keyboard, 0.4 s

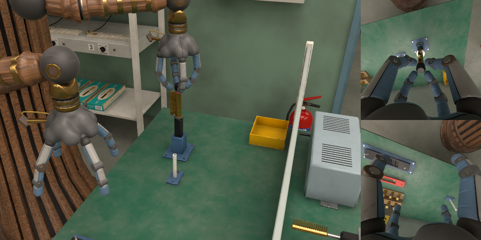R -261 577 746, 0 100 0, 70 0 71, 195, tips 0 -110 179, 109 0 179, 0 109 179, -109 0 179. L -9 515 1122, 1 100 1, -23 -1 97, 35, tips 0 27 178, 27 0 179, 0 -28 179, -27 0 179. Camera 1550, 0 50 86, 100 1 0

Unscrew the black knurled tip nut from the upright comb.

L> e47
